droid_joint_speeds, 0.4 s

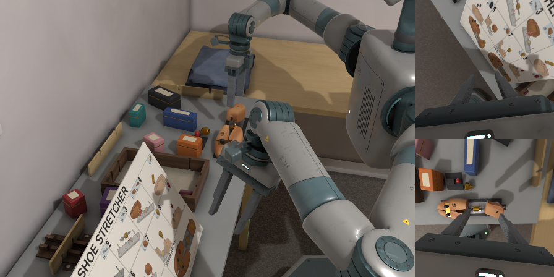R joints 99 74 -97 134 -88 87 85, 427 -359 124, 2 3 -100, -42 -91 -3, 86. L joints 85 62 -69 135 82 -100 121, 502 312 191, 30 5 -95, 75 -63 20, 60. Torso joints 672. Base. Camera 582 1069 905, -4 -83 -55, -100 3 2

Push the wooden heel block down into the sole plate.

[-0.07, 0.13, -0.02, -0.02, -0.07, 0.01, 0.14, 0.33, 0.00, 0.00, 0.00, 0.00, 0.00, 0.00, 0.00, 0.53, 0.000, 0.000, 0.000, 0.000]
